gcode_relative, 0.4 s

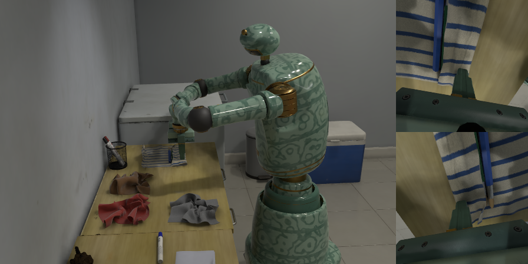R 491 -114 775, 0 -2 -100, 100 -1 0, 0. L 493 27 777, -2 -1 -100, -100 0 2, 0. Base. Camera 491 1752 1482, -4 -94 -33, -100 5 -3

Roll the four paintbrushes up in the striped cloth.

T1 G91 G1 X-12.6 Y-2.2 Z0.2 A0.0 B0.0 C0.0 S3.3
T2 G91 G1 X-8.7 Y-1.9 Z-0.1 A0.0 B0.0 C0.0 S1.0
